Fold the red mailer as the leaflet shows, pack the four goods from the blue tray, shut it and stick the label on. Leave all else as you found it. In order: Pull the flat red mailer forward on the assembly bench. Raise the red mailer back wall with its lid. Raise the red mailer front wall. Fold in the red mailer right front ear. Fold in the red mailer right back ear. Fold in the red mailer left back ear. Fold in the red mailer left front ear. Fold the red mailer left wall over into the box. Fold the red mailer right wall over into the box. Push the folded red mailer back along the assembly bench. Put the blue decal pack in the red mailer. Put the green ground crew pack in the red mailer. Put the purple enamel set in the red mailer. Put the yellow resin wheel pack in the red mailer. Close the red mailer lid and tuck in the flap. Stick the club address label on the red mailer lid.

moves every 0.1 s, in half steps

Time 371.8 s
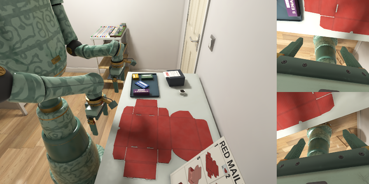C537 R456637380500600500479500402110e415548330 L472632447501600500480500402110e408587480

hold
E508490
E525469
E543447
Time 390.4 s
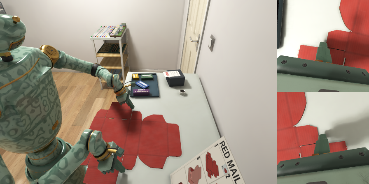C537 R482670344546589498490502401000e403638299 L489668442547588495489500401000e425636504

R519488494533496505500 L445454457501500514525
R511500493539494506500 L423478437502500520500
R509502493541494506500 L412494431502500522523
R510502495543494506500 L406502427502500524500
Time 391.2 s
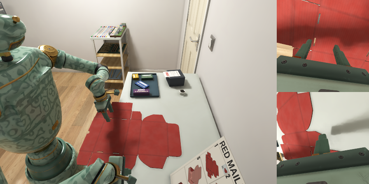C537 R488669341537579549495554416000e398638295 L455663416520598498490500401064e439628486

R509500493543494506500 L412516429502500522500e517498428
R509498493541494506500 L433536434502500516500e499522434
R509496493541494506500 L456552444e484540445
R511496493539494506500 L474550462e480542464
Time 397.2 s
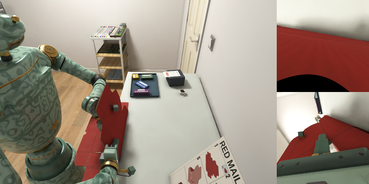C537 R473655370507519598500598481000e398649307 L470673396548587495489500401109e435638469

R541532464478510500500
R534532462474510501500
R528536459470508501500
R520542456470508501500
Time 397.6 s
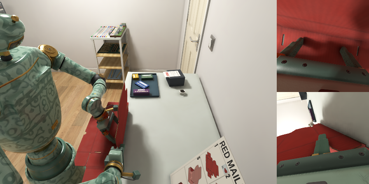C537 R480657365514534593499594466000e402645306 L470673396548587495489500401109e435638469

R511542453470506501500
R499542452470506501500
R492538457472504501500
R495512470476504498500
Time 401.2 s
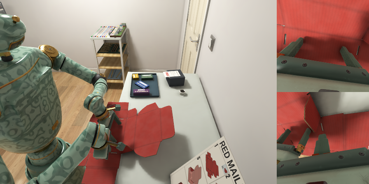C537 R461660363507593537496537407000e408628295 L469672397540592497489501401110e436637469

R384508522496488496500 L483500514503496532500
R386512530496486496500 L483500514503496534494
R387514538496486496500 L483500514502496536500e508488497
R392518543496484496500 L483498512501496534500e508488497
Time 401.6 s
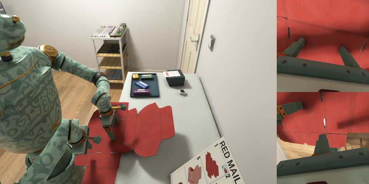C537 R438662369507594534506534406000e400629289 L466672400516599499492500400102e438634468

R403524558496482496500 L485498510501498530500e508488497
R415532571497482494500 L487500509503498526500
R425540576497484492500e508560556 L491510507502498518500
R437542569497488488500 L494518503501498508497
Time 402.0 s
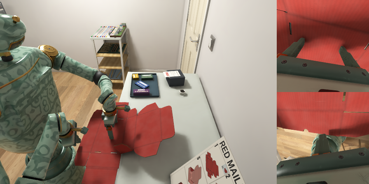C537 R421670383508594532518530406000e400638296 L463673401500600501493501400102e440632468

R465546548498496482500 L498524500
R494546525500502478500 L500522500
R509548509502506476500
R515550505502508476500 L500520502
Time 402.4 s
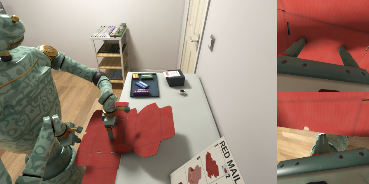C537 R419679388524592531521527406000e394648303 L463674401500600500493500400099e439633468

R517550504500510476500
R519546504500510476500
R522528502500506482500
R522512498
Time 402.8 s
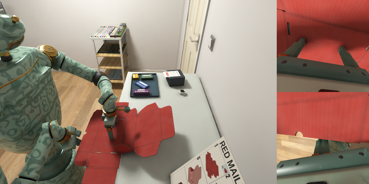C537 R423687389538588530520524405000e386653304 L463674401500600500493500400099e439633468

R518504496
hold
hold
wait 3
R500498500
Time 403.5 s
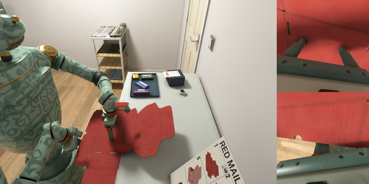C537 R424687389538588530520524405000e386653303 L463674401500600500493500400099e439633468

hold
hold
hold
R504482500502506502500 L500522502
R508462497504512504500 L500522502504500500500
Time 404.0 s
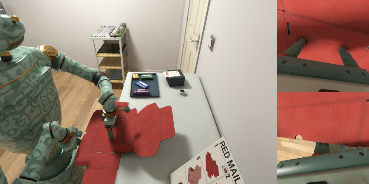C537 R424686389538588529518524405000e386653304 L463674401500600500493500400099e439633468

R510448497507516505500
R514442499509518507500
R520438498511518511500
R526440497512518515500
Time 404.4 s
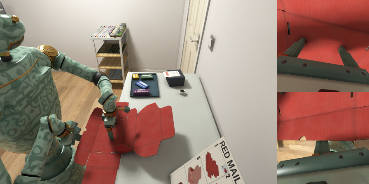C537 R426674389537588530505531405000e390653306 L463674401501600500493500400099e439633468

R534446495514512517500
R542452494516506518500
R549460489518504516500
R553470489521502510500
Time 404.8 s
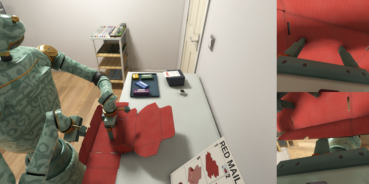C537 R433665388528588538495541409000e397647304 L463674401501600500494500400098e439633468

R559484484520500502500
R560494482520502498500
R558504482517504494500
R551512483514504495500
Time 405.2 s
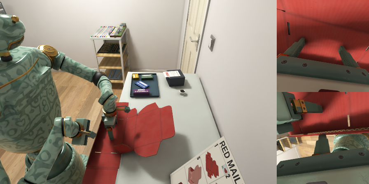C537 R443663385528582550494553416000e394647300 L463674401501600500494500400098e439633468

R533512489
hold
hold
hold
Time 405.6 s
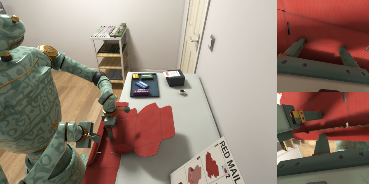C537 R447664384529580552494556417000e392647300 L463674401501600500494500400098e439633468

R491494487488498501500
R475490474477496506500
R464494463471496509500
R457502456469496509500
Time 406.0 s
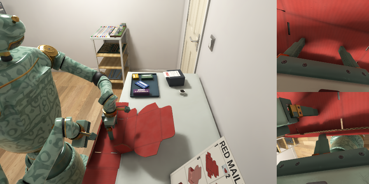C537 R442662380525587543494545411000e396642297 L463674401501600500494500400098e439633468

R451518437467498509500
R448534421469498507500e472474459
R459544414474500505500e445484453
R473544416482500502500e435486454
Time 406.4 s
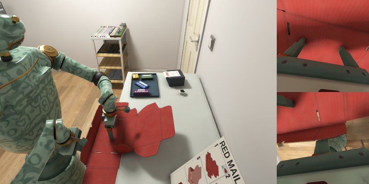C537 R432668365521595524494526404000e391637289 L463674401501600500494500400098e439633468

R494528440490500499500
R513510467494500497500
R543494484497502494500
R567484489499502494500
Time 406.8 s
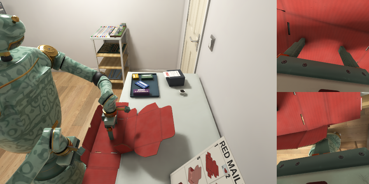C537 R434671356523595519494521402000e386635285 L463674401501600500494500400098e439633468

R575482504500500500500
R569482523501498510500
R555484543500496518500
R542486554500496524500
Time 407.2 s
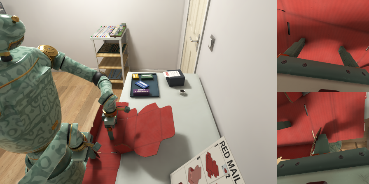C537 R447667361517597520494521402000e399634292 L463674401501600500494500400098e439633468

R522490560500496524500
R502494560502496522500
R482504560e532506541
R470510557501498506500e516518535
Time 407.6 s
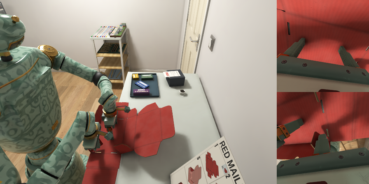C537 R448666373502598520494521402000e411632302 L463674401501600500494500400098e439633468

R464514544
R469514529
R481510514
R498502502502500500500
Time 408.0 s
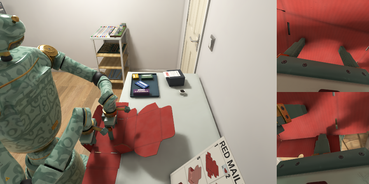C537 R442669380502598520494520402000e412635305 L463674401501600500494500400098e439633468

R520490482
R537480464
R536474454
R524472455
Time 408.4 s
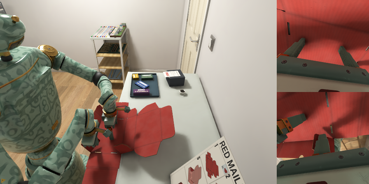C537 R447665374502598521494521402000e412631302 L463674401501600500494500400098e439633468

R509464453498494500500
R501454452496484498525e495466468
R502438462489462495500e512454483
R509428475485440493531e532444499
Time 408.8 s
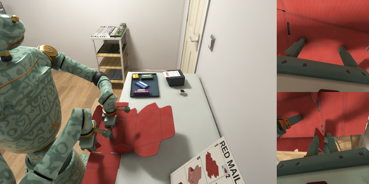C537 R448655365501598518507518402025e412624296 L463674401501600500494500400098e439633468

R521438488487428495500
R532460497492426499520
R544480501496424504500
R555492504501422508519e536482541
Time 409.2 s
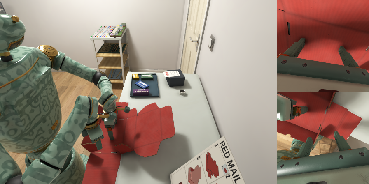C537 R454646364496599511557511419064e419616300 L463674401501600500494500400098e439633468

R559498506503422510500e536472539
R559498506503422508518e539464542
R557498506503424508500e539460546
R557498504503428508510e535460547
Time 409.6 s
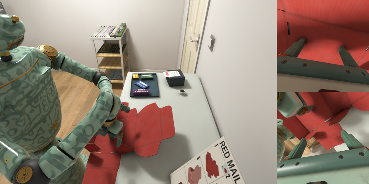C537 R465645365484598507591518462101e427609309 L463674401501600500494500400098e439633468

R549498503503440506500e528462541
R536500502500456504500e520474534
R520500500500476500500
hold
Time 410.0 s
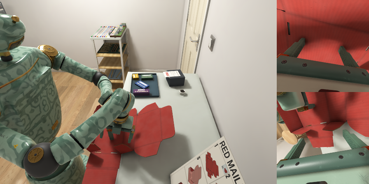C537 R473645366479598502598521494110e432604317 L463674401501600500494500400098e439633467

hold
hold
R510530501
R516554502
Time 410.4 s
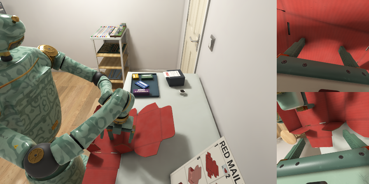C537 R473646366480598502598520494110e431605317 L463674401501600500494500400098e439633468

R515556505
R504538504
R482520502500500500500
R462506502
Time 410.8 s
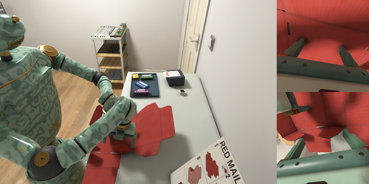C537 R473655367479598502598521494110e431611318 L463674401500600500494500400098e439633468

R448498503
R442496504
R438506504e483510470
R438516504
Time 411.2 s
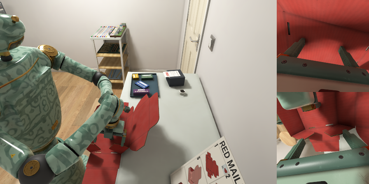C537 R462653367482598502598518494110e427611311 L463674401501600500494500400098e439633468

R446524504500500502500
R458526502500500496500
R476524500499500494500
R490518499500498496500
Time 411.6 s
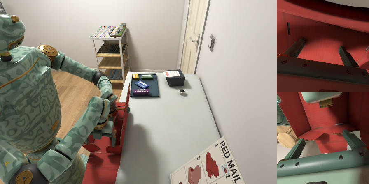C537 R454656368488599501599512493110e424614306 L463674401501600500494500400098e439633468

R498514498500500496500
R502514500500500496500
R506512499
R510510499500500504491
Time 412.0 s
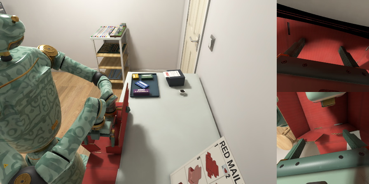C537 R453656368493600501600507494110e423615305 L463674401501600500494500400098e439633468

R512512499
R514512499500500504492
R514512499500498502500
R514512499500498500493
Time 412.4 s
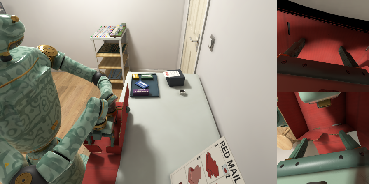C537 R455656368493600501600507494092e423615306 L463674401501600500494500400098e439633467

R514516499500500498500
R514516497500500496492
R514518497499500494500
R514518497499500492493
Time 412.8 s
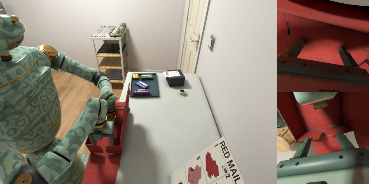C537 R457657368498600501600502494075e423617306 L463674401501600500494500400098e439633467

R510526497497500494500e492526505
R506530497498500500490
R504530498
hold
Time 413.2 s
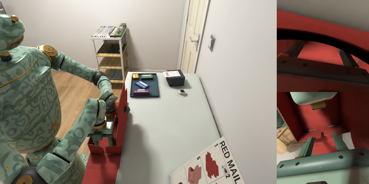C537 R458658368501600500600499494056e422619306 L463674401501600500494500400098e439633467

hold
R504524498
L498518502504502502495
L499496510502502502500
L502472524498502502465
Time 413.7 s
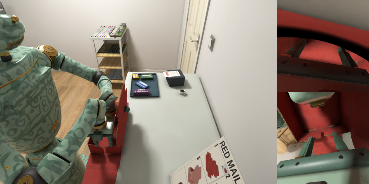C537 R458658368501600500600499494056e422619306 L463673402500600500493500400079e439633468

L508462556490500501500e497492567
L511474585480500502462e476512599
L511490603476500504500e456524617
L513494607474500503471e445522614
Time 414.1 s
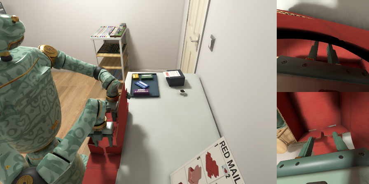C537 R458658368501600500600499494056e422619306 L464667420499599485493485401011e435634486

L517494607472498501500e435520609
L523496602470498499500e427518596
L531500591466498497500e427520576
L542502578463496496500
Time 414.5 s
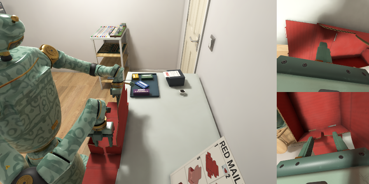C537 R458658368501600500600499494056e422619306 L469666440501593462494462407000e421638506

L551506563463496494500
L559506548463494492500
L576508520463494492500
L587510489465494494500e517528450
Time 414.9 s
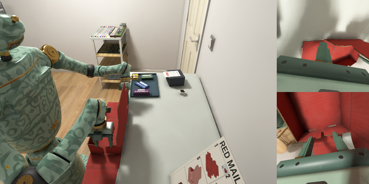C537 R458658368501600500600499494056e422619306 L482667448508579439495439421000e413642510

L563508447478496496500e528526437
L528506423490498499500
L504502437
L491502469
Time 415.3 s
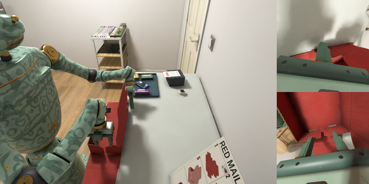C537 R458658368501600500600499494056e422619306 L488668437509574433495433426000e418646499

L463502494504500500500
L438502502508500499500
L431502495516500498500
L439504478522500500500
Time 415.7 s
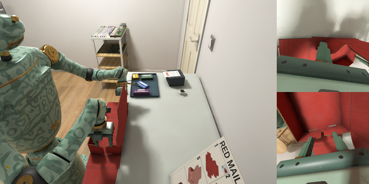C537 R458658368501600500600499494056e422619306 L475668436511579439495440420000e412647505

L456504466526500499500e508498495
R502524498500500502500 L470502463528500497500e520498482
L480502462527498493500
L486500461527498491500
